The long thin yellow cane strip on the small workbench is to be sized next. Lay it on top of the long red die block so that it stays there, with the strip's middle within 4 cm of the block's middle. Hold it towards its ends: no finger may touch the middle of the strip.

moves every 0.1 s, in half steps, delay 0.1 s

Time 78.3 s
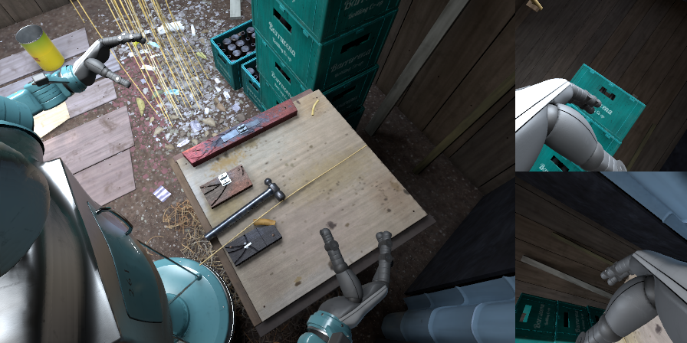C564 R536629284498493600592540505096t515488623i521606624m504606625e471665192 L421634390598503481481527406096t515512623i521394624m504394625e328630321

hold
Lm500502500
Li498500500m500519499
Li496500500m500544485
Li495500500m501555462
Lm502541456
Li498500500
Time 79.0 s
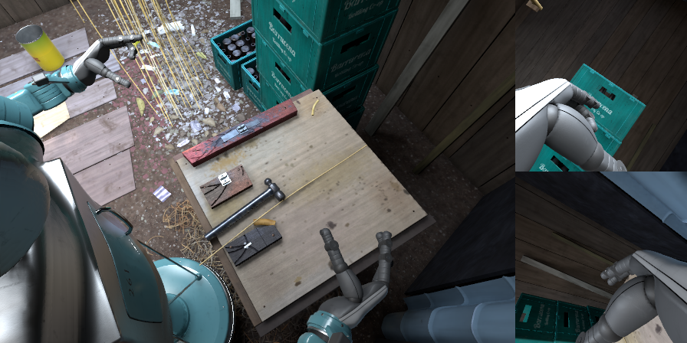C564 R536629284498493600592540505096t515488623i521606624m504606625e471665192 L421634390598503481481527406076t515512623i517395624m505447600e328630321

Lm501504487
Lm501502493
Li499501500m500500495
R494502498500498496500t500506501i500494501m500494500 L511500496504502502500t500494501i499506501
R487504494500496489500t500511501i500489501m500488500 L527500492512504503500t500489501i500511501
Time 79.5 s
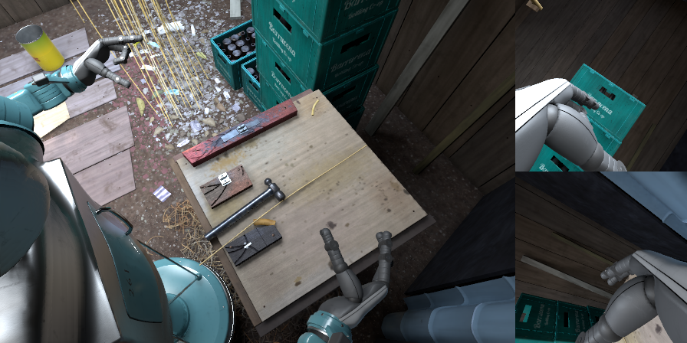C564 R536629284498493600592540505096t515488623i521605624m504606625e471665192 L421634390598503481480527406071t515512623i515396624m506457575e328630321

R474506489500492480500t500511501i500488501m500488500 L555502484522506505500t500488501i500514498
R462510486498486469500t500512500i500488500m500488500 L581504478532510507500t500489499i500513493
R451514481500482461500t500512500i500489500m500488500 L602504470539514510500t500489493i500513485
R446518479499482456500t500512500i500489500m500488500 L613504466545514511500t500488486i501512485
R441520479500480454500t500512500i500489500m500488500 L617506465547514512500t500489484i501510490
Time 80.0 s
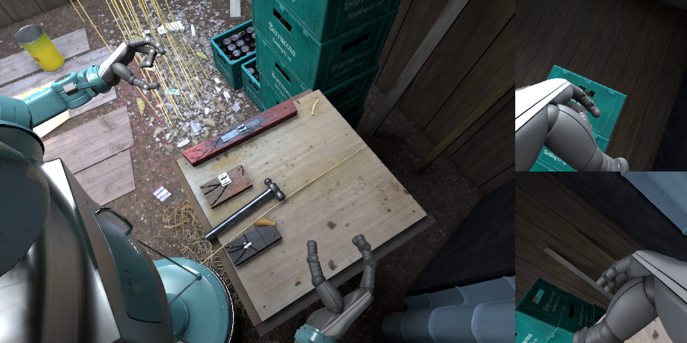C564 R528631281487495599597519514069t515505624i521588626m504589625e467660179 L438635386596513475472546416044t515495623i515416618m506456575e333637330

R441522481498480454500t500511500i500489500m500488500 L617506465547514512500t501491488i502510496
R443524482500480454500t500510500i500488500m500488500 L620510464548514514500t501489494i501506499
R443524482500480454500t500509500i500494500m500490500 L620512464548514514500t501490498i501505500
R443526482500480454500t500508500i500494500m500495500 L619512466549516512500t500496499i500505500
R442528484500480454500t500503500i500496500m500497500 L617514465547516512500t500499500
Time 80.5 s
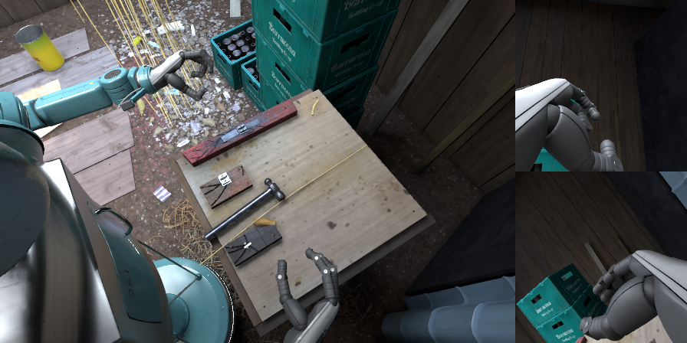C564 R512637275470505595593479530035t515521625i521571626m504571625e477637156 L468638376590534473456572446020t517478607i517430607m506456575e348644353

R443528486499480456500i500499500m500499500 L615516465547514512500
R446528488498480458500t500503499i500496499m500497499 L611518465546514513500t500497500i500501500
R449528491498480458500t500501500i500498500m500499500 L605518469546514513500t501496500
R453528493500482461500t500505499i500496499m500499499 L599520473543514512500t500499500i500502500
R457526494499482462500t500501500i500501500m500501500 L594522473541514511500t501498499i501504499m500500498
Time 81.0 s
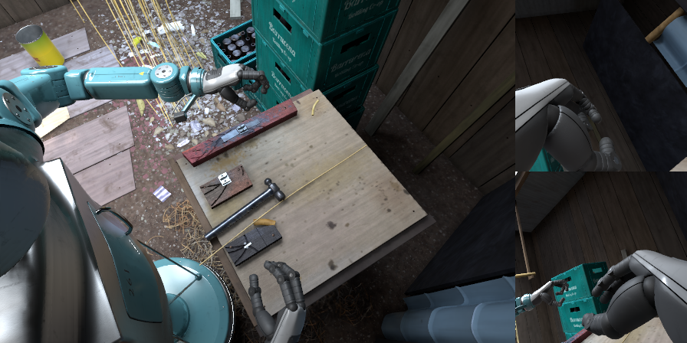C564 R497645271459520589572446545026t515526624i521566625m504567625e485627153 L498643367582554480444581486015t517474606i517433608m506456574e373639376

R456528496499482462500 L592524472543514512500t500501500i500501500m501500500
R454532500498482460500 L595528471547514512500t500498500i500499500
R454534502498482458500 L595532471549514512500m500500501
R453536504499480456500 L596536469550516515500t500499500
R454538506498480454500 L592538472550516515500
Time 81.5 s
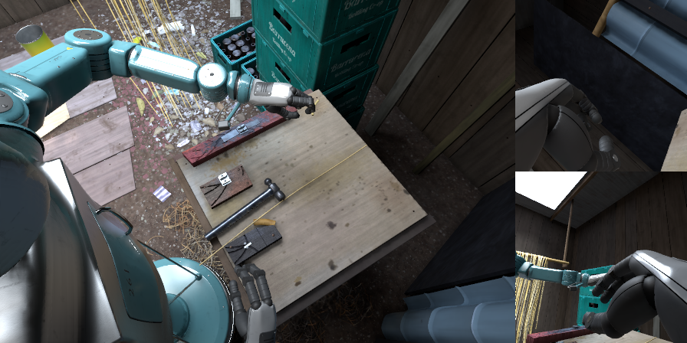C564 R484655271456538582537425555025t515527624i521567625m504567625e487628155 L524651360574568497436571530012t517472606i518434608m506456574e402626387

R455540509498480454500 L587542474551516513500
R457540514498480454500 L577546477553516514500
R459540519498480454500 L570548480553516514500
R462540523497480455500 L561552485553516514500
R465542526497480455500 L552556485551516513500
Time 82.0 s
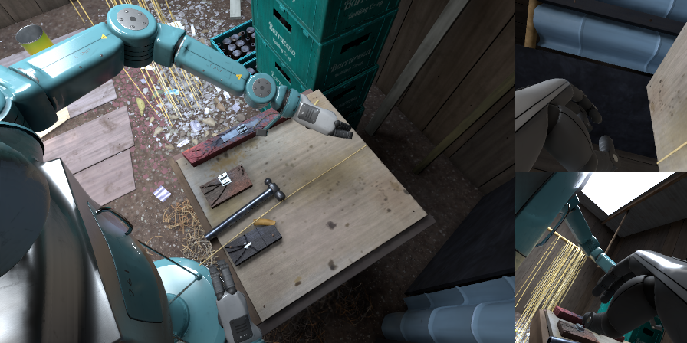C564 R472666274462556574493419558025t515527624i521567625m504567625e490632160 L545663355566572520436540566012t517472606i518434608m506456574e432610382

R470540529499482456500 L543556490549516512500
R474538530498482460500 L534554493545514511500
R479534528497486471500 L521548496534510508500
R487528525498492484500 L513542499519506506500
R491518516501498494500 L506530501509502504500
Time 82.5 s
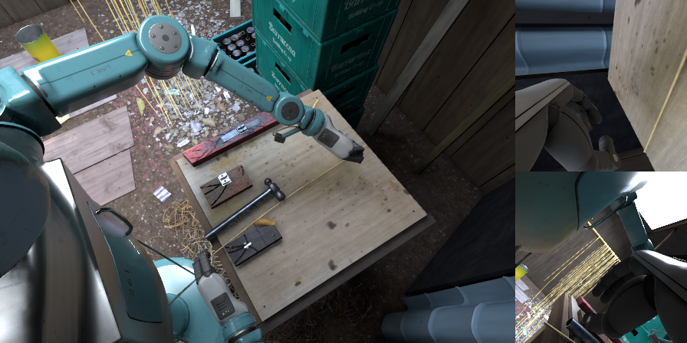C564 R466677281473567568459427555025t515527624i521567625m504567625e497638169 L554676354563567539443506582012t517472606i518434608m506456574e450606368

R497506507
hold
L500500500
R500500500
R500504500 L500504500
R502514501 L502512501
